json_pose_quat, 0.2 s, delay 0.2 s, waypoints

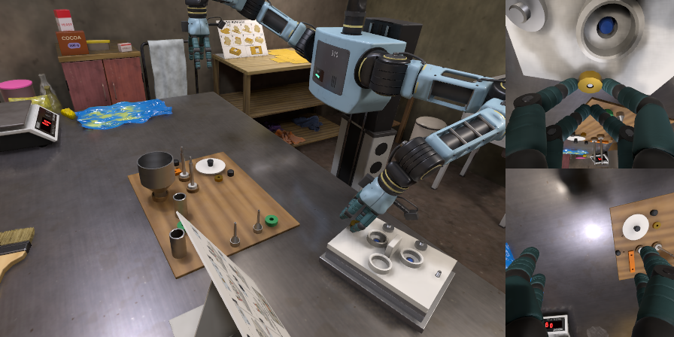R 525 -169 334, 0 0 -100, 0 100 0, 112, tips 19 -66 131, 19 66 131, -19 66 131, -19 -66 131. L 290 462 89, 25 -34 -91, 80 61 0, 25, tips 19 21 131, 19 -20 131, -19 -6 132, -19 7 132. Base. Camera 727 911 578, -30 -79 -53, -94 34 4
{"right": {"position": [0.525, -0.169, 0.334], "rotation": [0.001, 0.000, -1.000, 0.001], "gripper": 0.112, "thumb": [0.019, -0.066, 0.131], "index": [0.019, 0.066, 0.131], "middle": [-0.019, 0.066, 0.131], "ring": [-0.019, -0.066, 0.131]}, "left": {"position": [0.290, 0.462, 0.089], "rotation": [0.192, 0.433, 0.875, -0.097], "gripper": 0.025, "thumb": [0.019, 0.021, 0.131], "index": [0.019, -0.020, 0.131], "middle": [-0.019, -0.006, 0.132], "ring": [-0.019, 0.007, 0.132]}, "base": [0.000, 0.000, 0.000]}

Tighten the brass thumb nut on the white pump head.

{"right": {"rotation": [0.001, 0.000, -1.000, 0.000]}, "left": {"position": [0.289, 0.462, 0.089], "rotation": [0.188, 0.464, 0.860, -0.101], "gripper": 0.006, "thumb": [0.019, -0.013, 0.113], "index": [0.019, 0.025, 0.099], "middle": [-0.019, 0.037, 0.092], "ring": [-0.019, -0.034, 0.094]}}
